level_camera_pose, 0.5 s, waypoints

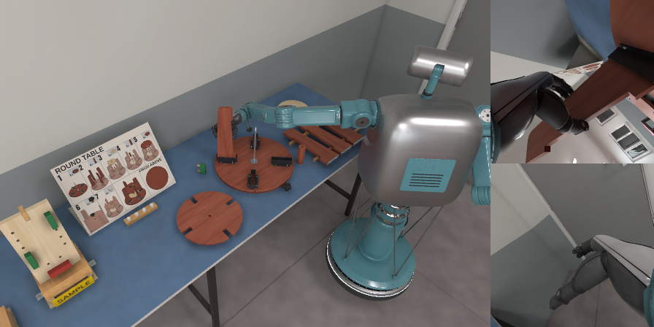R 1111 1124 1365, -67 25 70, 73 2 69, 96, tips 15 -12 123, 21 106 124, 4 106 125. L -76 1054 1264, -7 -1 -100, 100 1 -7, 60, tips 15 -9 125, 22 -84 125, 5 -84 125. Base. Camera 1216, 1 70 72, 100 -2 0
R778781591433525570573502569096t500500500i500500500m500500500 L481763566493499400600501493060t500500500i500500500m500500500 B500500500

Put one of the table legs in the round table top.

L482765566493498400600502493045t503467494i499521497m499513497
